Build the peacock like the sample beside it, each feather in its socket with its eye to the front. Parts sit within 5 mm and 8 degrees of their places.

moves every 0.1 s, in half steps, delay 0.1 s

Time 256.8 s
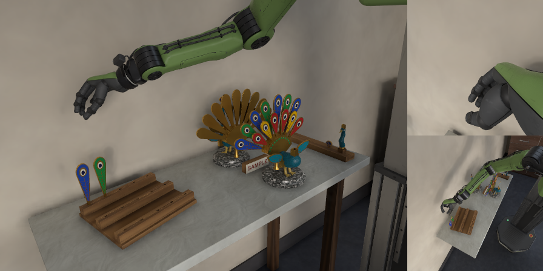C522 R416558452444577469429476566017t515531624i523563625m506563625r490540566e530514472

R497530512508508491500
R498550514513510484500
R501562513517512477500
R507572503517512470500
R511576494516508468500
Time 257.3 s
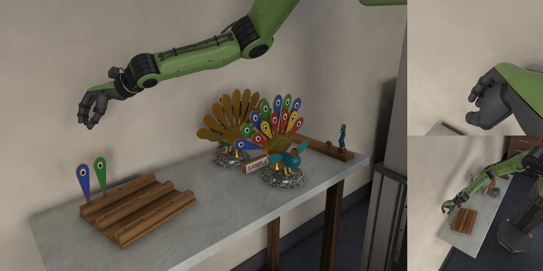C522 R416570456453587481432478570017t515531624i523563625m506563625r490540566e527522462

R513576486511504470500
R512572483508502473500
R507564488504498482500
R502556494500496489500
R499544502
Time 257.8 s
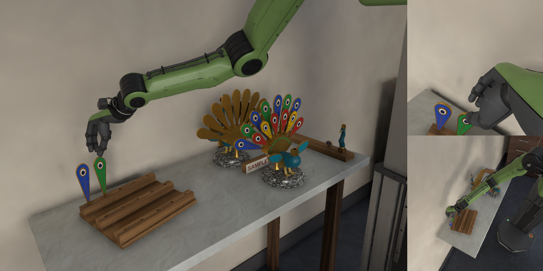C522 R420589453474596489429489569017t515531624i523563625m506563625r490540566e522528450

R497532501498498499500
R499518502
R500506500
hold
hold
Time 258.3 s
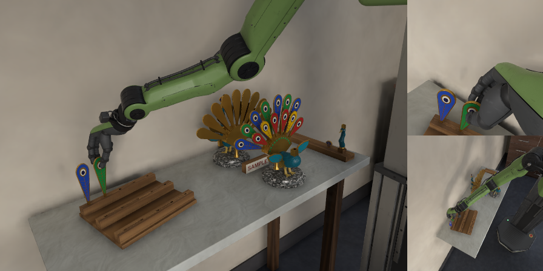C522 R420595453475596488428490568017t515531624i523563625m506563625r490540566e520528447

Rt500506500i500496500m500495500
hold
Ri500496500m500495500
R500500500500500500500t500505500i500495500m500495500
Rt500504500m500495500
Rt500505500i500495500m500495500
